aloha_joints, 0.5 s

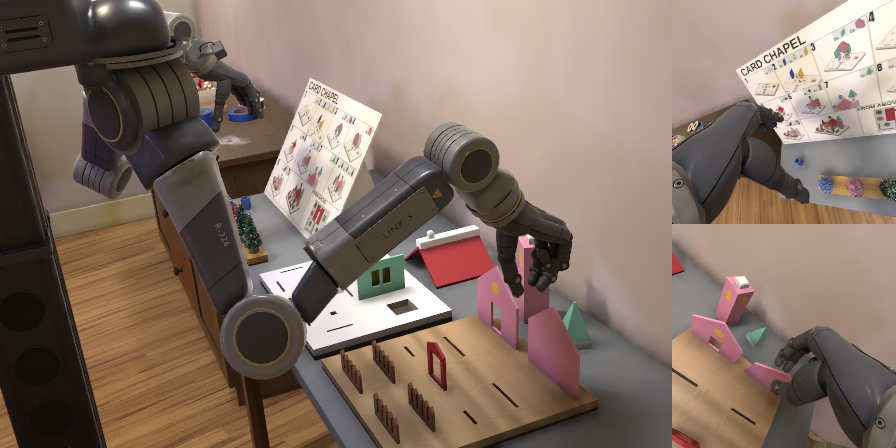R joints 61 37 -50 97 38 -82 -7, 517 -331 144, 0 1 -100, 99 13 0, 18, tips 15 30 125, 24 63 125, 6 63 125, -10 41 66, -21 40 59. L joints 99 39 -49 120 42 -101 4, 331 469 224, 0 0 -100, -90 -43 0, 96, tips 15 12 123, 21 -106 124, 4 -106 125, -13 -107 122, -28 -104 102. Torso joints 616. Base. Camera -2 -1113 635, 29 88 -39, 93 -35 -9
[1.724, 0.675, -0.858, 2.098, 0.729, -1.770, 0.062, 1.00, 0.015, 0.012, 0.123, 0.021, -0.106, 0.124, 0.004, -0.106, 0.125, -0.013, -0.107, 0.122, -0.028, -0.104, 0.102, 1.071, 0.651, -0.875, 1.685, 0.655, -1.427, -0.125, 0.18, 0.015, 0.030, 0.125, 0.024, 0.063, 0.125, 0.006, 0.063, 0.125, -0.010, 0.041, 0.066, -0.021, 0.040, 0.059, 0.616, 0.000, 0.000, 0.000]

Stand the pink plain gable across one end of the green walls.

[1.725, 0.674, -0.859, 2.098, 0.728, -1.769, 0.060, 1.00, 0.015, 0.012, 0.123, 0.021, -0.106, 0.124, 0.004, -0.106, 0.125, -0.013, -0.107, 0.122, -0.028, -0.104, 0.102, 1.036, 0.679, -0.854, 1.580, 0.593, -1.356, -0.055, 0.18, 0.015, 0.030, 0.125, 0.024, 0.063, 0.125, 0.006, 0.062, 0.125, -0.010, 0.041, 0.065, -0.021, 0.040, 0.059, 0.617, 0.000, 0.000, 0.000]
